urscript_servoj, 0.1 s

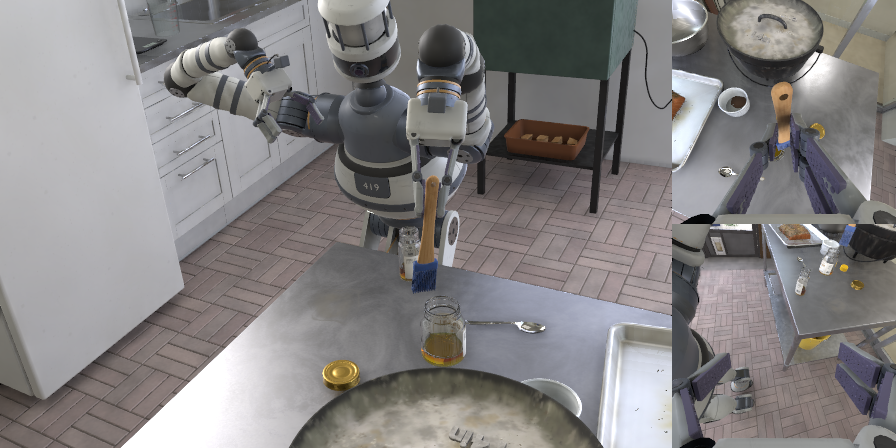R joints 151 64 105 134 133 64 3, 251 -70 188, 23 70 -68, 97 -22 10, 120. L joints 165 12 -10 34 -4 -71 -173, 600 391 274, 60 16 -78, 37 -93 9, 15. Torso joints 387. Camera 1452 791 778, -73 -48 -49, -50 86 -9
servoj([2.6433, 1.1180, 1.8359, 2.3400, 2.3243, 1.1193, 0.0580]) # right
rq_move(0) # right
servoj([2.8864, 0.2053, -0.1661, 0.5945, -0.0638, -1.2312, -3.0107]) # left
rq_move(222) # left
set_torso([0.387])

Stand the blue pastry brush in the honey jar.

servoj([2.6407, 1.1182, 1.8336, 2.3413, 2.3224, 1.1180, 0.0572]) # right
servoj([2.9167, 0.2900, 0.0835, 0.6578, -0.3873, -1.2078, -3.0096]) # left
rq_move(229) # left
set_torso([0.388])
